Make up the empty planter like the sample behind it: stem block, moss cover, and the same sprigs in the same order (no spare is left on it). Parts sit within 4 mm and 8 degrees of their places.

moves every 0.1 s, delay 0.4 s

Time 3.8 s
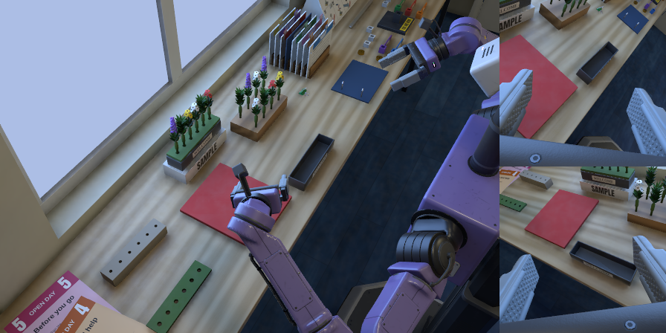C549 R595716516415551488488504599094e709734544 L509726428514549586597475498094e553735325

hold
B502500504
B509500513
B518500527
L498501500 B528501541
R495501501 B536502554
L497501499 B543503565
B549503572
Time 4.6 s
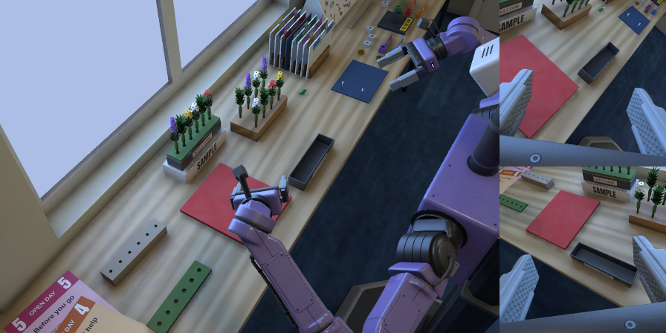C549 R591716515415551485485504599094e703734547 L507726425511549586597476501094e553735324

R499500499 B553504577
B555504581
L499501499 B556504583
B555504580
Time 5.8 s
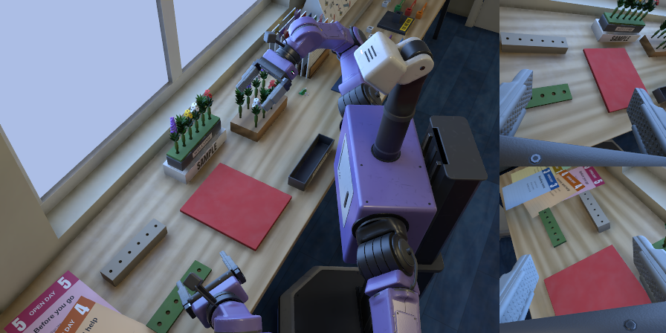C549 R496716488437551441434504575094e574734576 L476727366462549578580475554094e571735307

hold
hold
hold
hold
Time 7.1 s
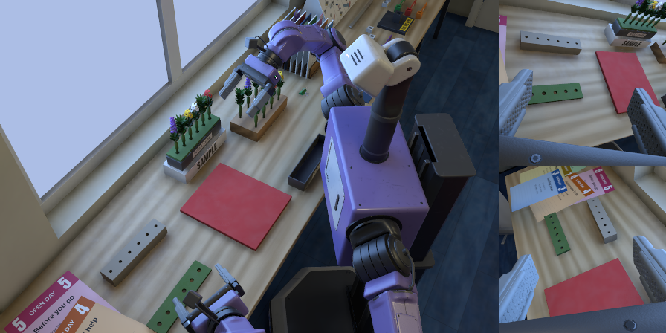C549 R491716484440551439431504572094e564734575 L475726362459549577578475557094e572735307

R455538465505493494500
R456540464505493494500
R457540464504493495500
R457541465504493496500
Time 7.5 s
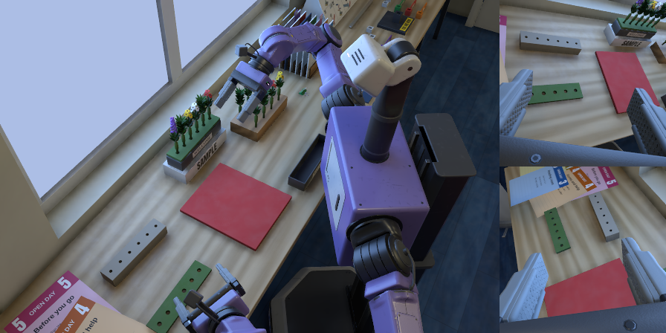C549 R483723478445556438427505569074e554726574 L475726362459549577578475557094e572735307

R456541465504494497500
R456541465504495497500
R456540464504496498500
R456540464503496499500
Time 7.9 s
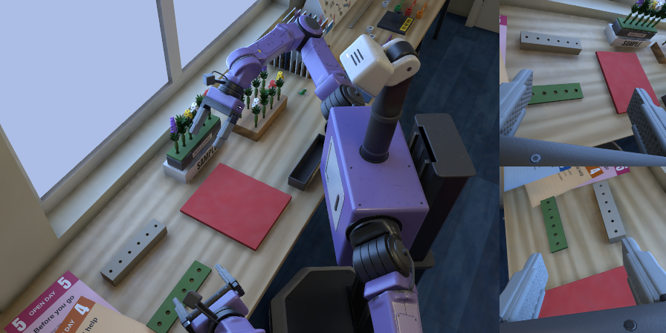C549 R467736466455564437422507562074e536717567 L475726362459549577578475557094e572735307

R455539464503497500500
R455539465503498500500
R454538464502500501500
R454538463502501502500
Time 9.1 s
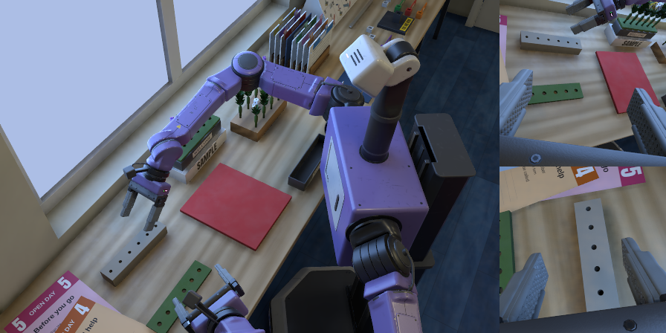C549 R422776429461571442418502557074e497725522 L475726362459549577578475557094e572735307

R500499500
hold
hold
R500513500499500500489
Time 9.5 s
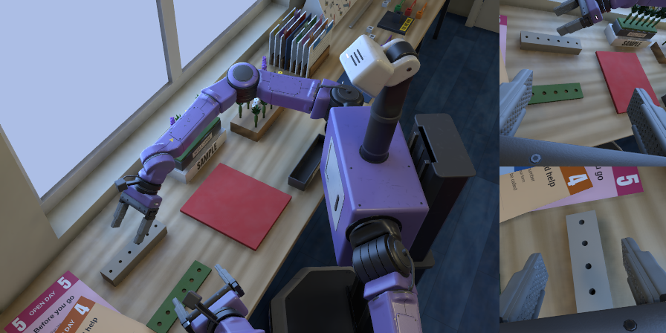C549 R418779426459571443419500558074e496726520 L475726362459549577578475557094e572735307

R500527500
R501541500
R500542500500499500500
R501538500
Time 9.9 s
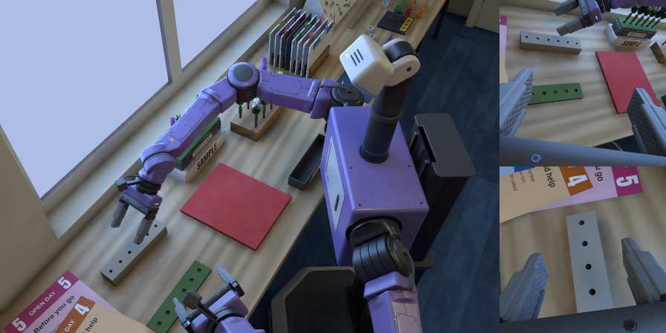C549 R418779426458571443419500558074e496726519 L475726362459549577578475557094e572735307

R500530500
R501518500
hold
hold
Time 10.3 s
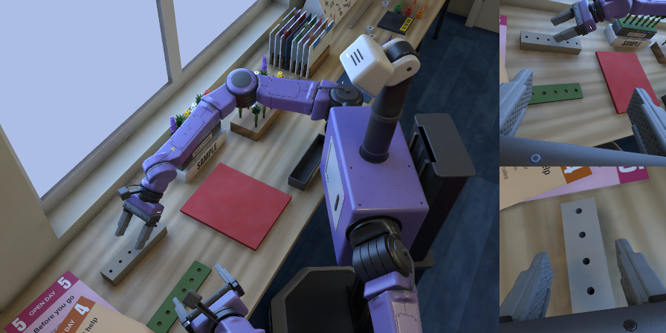C549 R418792426459570442418500558063e495734518 L475726362459549577578475557094e572735307

R500500500
R500500500500500500481
hold
hold
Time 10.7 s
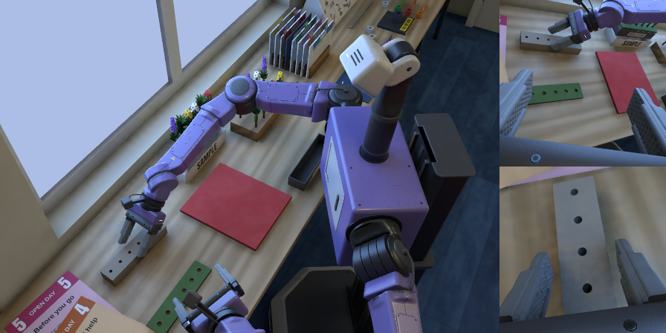C549 R418798426459570442418500558063e495736517 L475726362459549577578475557094e572735307

hold
R500500500499500500494
hold
hold
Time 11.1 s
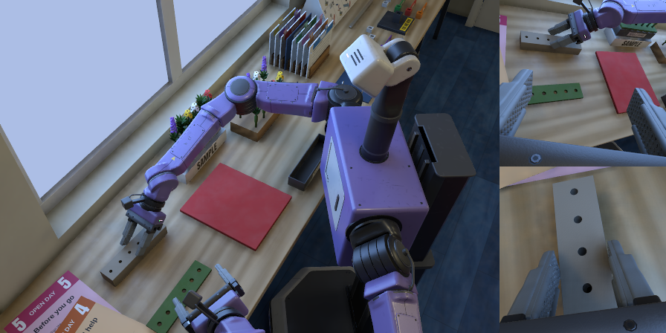C549 R418798426459570442418500558049e495736517 L475726362459549577578475557094e572735307

R500500500500500500500
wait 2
R500489500500499500500
R500476500500498500500
R501459501500496500500
R503449504500495500500
R504440506500495500500
R505435508499495500500
R505432508499495500500
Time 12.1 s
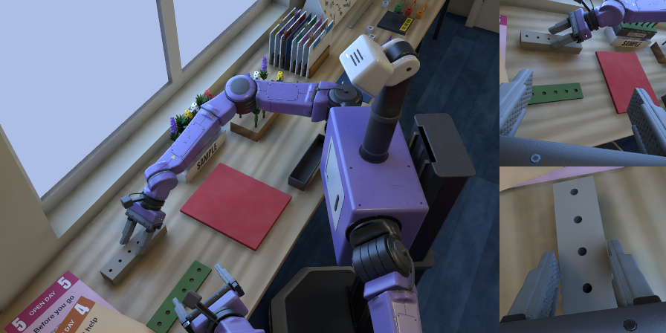C549 R418794426460570441418500557049e495733519 L475726362459549577578475557094e572735307

R505432509500495500500
R504438508500495500500
R504449507500495500500
R503468504
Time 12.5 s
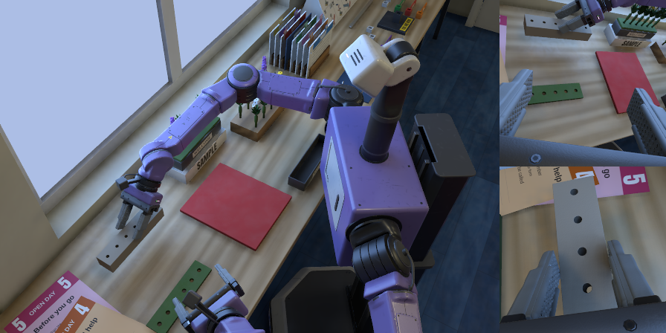C549 R420774428463570439414500552049e497725523 L475726362459549577578475557094e572735307

hold
hold
hold
B500500499
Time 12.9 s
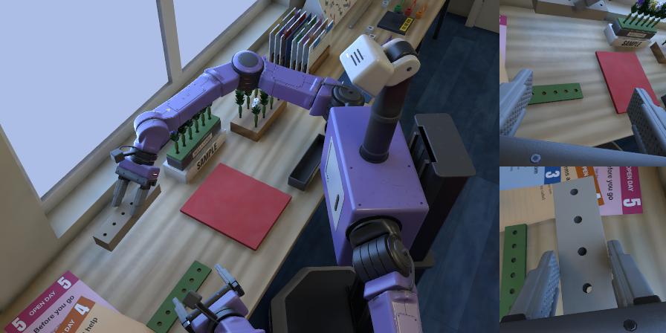C549 R421754430467570437411500546049e499718525 L475726362459549577578475557094e572735307

B496500493
B488500482
R501499502 B478501467
L503498503 B469501454
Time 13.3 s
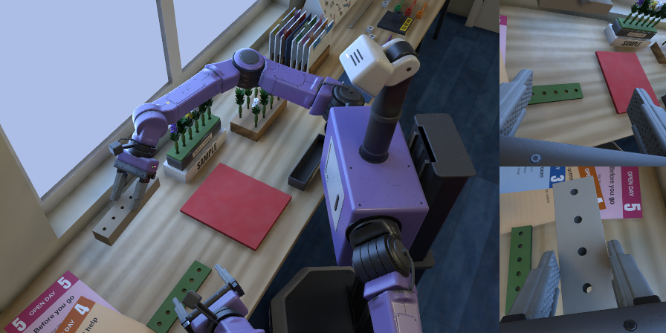C549 R421752431468570437411500546049e499718525 L475726362459549577578475557094e572735307

R503497504 B461502443
B455502434
L501500500 B450503424
R501498500 B447504420
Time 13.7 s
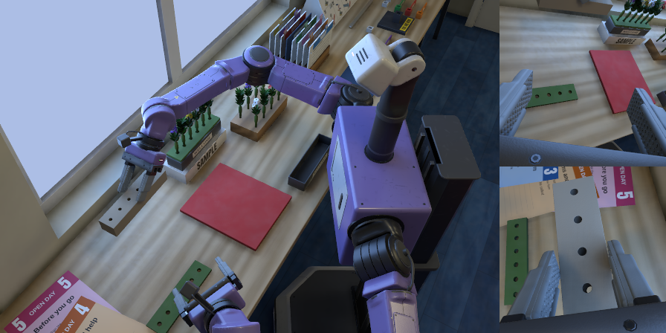C549 R428752444463570439415501553049e513718532 L476727371466549580582475551094e569735308

R502498501 B445504416
R502498501 B445504418
L501499500 B447504421
B451504426
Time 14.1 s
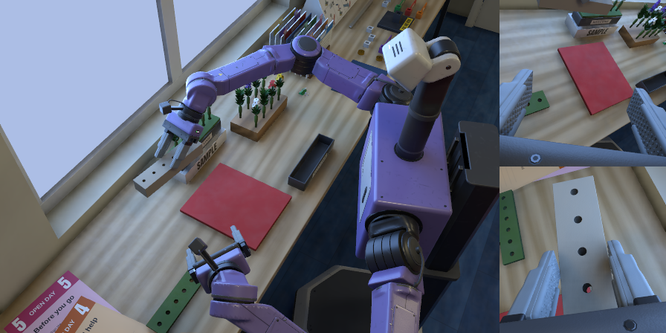C549 R451752475451570448427501569049e552718543 L483727394482549585591475533094e561735313

B456503434
B462502444
R498500499 L499500499 B470502456
R498500498 L499500498 B479501468
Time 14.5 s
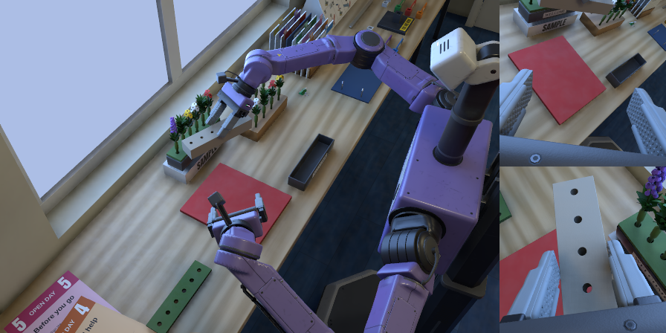C549 R483751503441570460444500583049e596718547 L497726417501549587596475512094e555735321

L498501498 B489501483
R497501499
R497501499
hold
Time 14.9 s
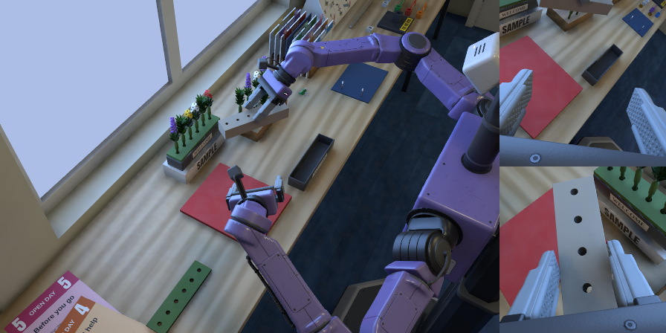C549 R505751515436570468456500590049e623718544 L508726428513549586597476499094e552735325

R501499500 L501499500
hold
hold
hold
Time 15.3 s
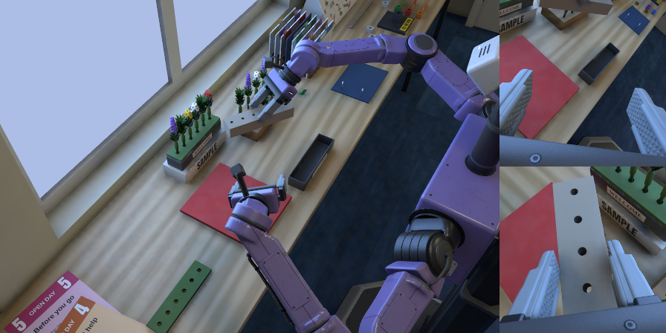C549 R505752515436570469456500590049e624718544 L507727428514549586597475499094e552735325

hold
hold
hold
R509510502500494500500 B500500500
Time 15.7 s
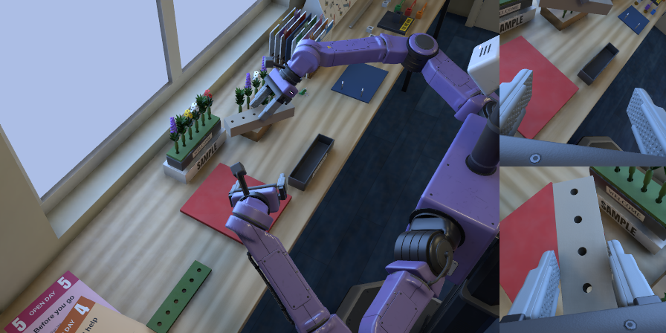C549 R506752516436570469457500590049e625718544 L508726429514549586597475499094e552735326

R517521505500488500500
R525533508500482500500
R528536510500480500500
R530538510500479500500
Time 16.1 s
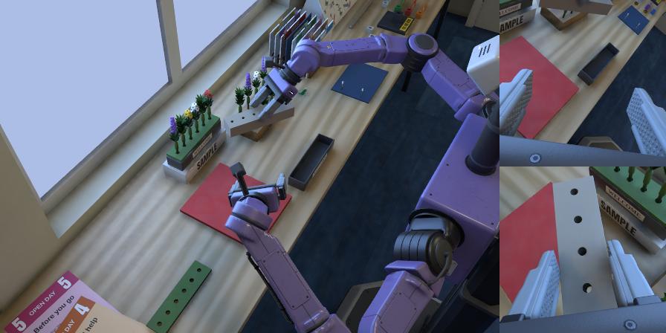C549 R506752516436570468456500590049e625718544 L508726429514549586597475499094e552735326

R530538509500478500500
R530538509500478500500
R530538509500479500500
R528535510500481500500
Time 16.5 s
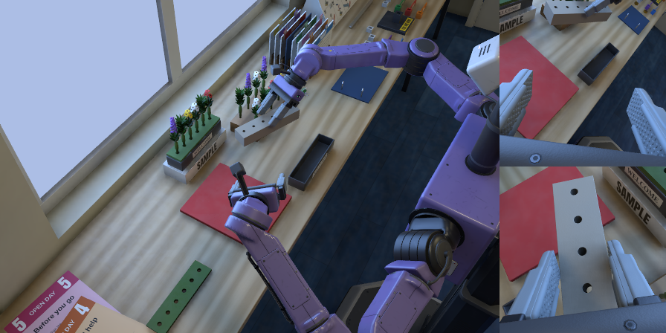C549 R516764519445570455437500577049e630726549 L508726429514549586597475499094e552735326

R524529507499484500500
R515518505500489500500
hold
hold
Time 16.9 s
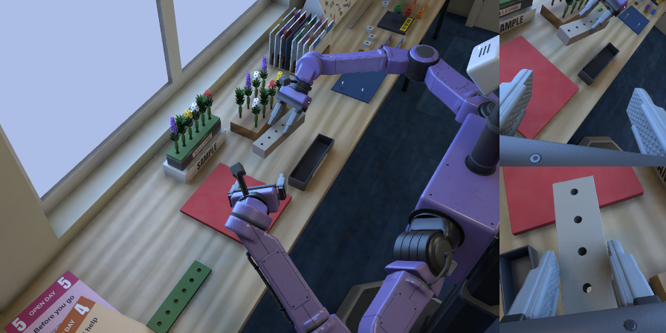C549 R526777522458570442419500559049e633734551 L508726429514549586597475499094e552735326

hold
hold
R513501494501500503500
R525502486502500506500
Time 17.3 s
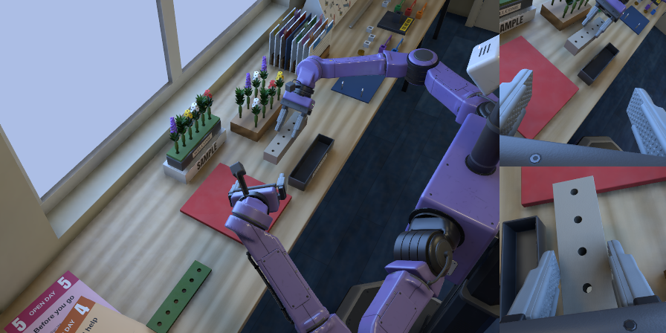C549 R530782523464570439414500551049e633736551 L508726429514549586597475499094e552735326

R538504480503500509500
R542503477503500510500
R542506477504500509500
R538509479504500508500
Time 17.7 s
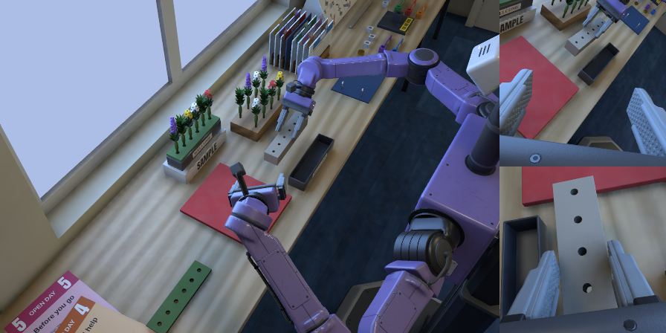C549 R534783520461570440414496551049e638736553 L507726429514549586597475499094e552735326

R530511485503499506500
R522512491501499503500
R514509495500499500500
R509506496500500497500
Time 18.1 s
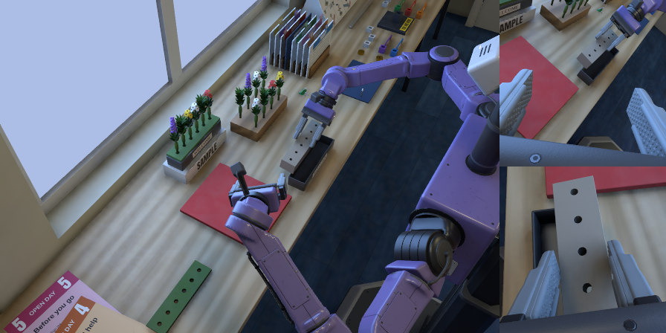C549 R547785513453568443415485551049e655737557 L508726429514549586597475498094e552735326

R502505498498500492500
R497507500495500487500
R495512502493500486500
R495515502494500489500
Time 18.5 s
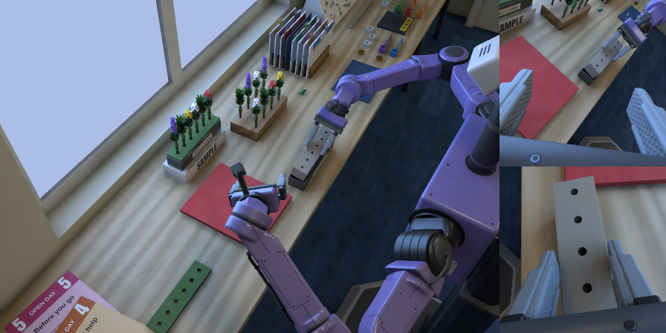C549 R553788511453568444415483550049e660738558 L508726429514549586597475499094e552735326

R497516502
R499514501
R500509500
hold
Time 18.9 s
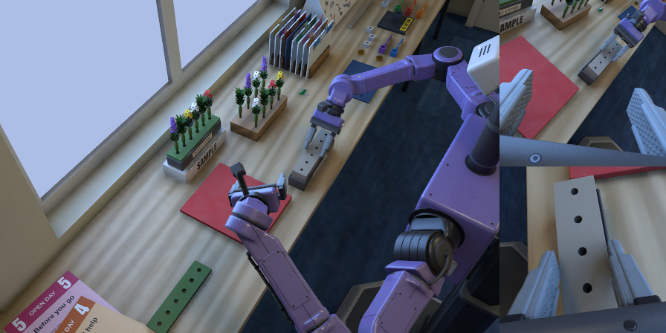C549 R551793511464570439414500551049e654739557 L507726429514549586597475499094e552735326

hold
hold
R500499500500500500512 L493507497499492499480
R500497500 L486514494497484498500
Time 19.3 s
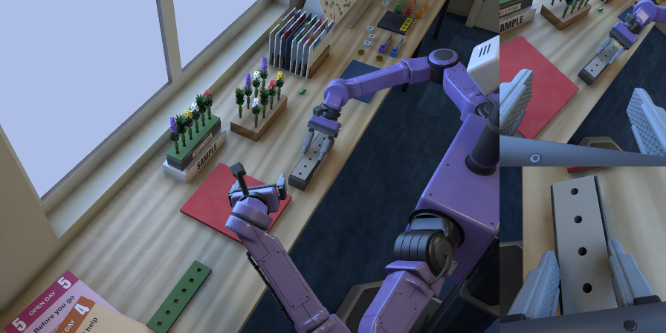C549 R551796511464570438414500551049e652740557 L508726429514549586597475499094e552735326

R501488500 L480520491496478498500
R501478502 L479521490496477498500
R506473513 L479521490496477498500
R512475526 L479521490496476498500
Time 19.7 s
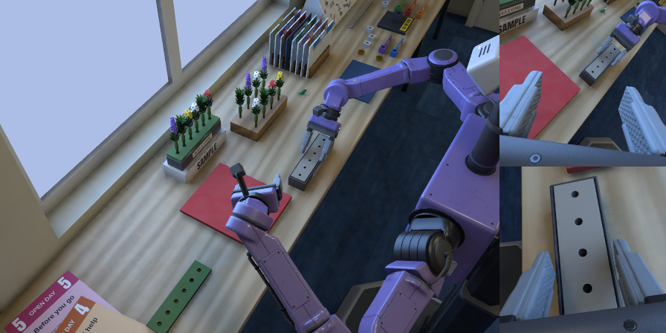C549 R551796511464570438414500551061e652740557 L506728428508550586596474506074e553736325

R519478542 L479521489496476498500
R524477553 L479521489496476498500
R526478559 L480521489496476498500
R526480561 L480521489496476498500
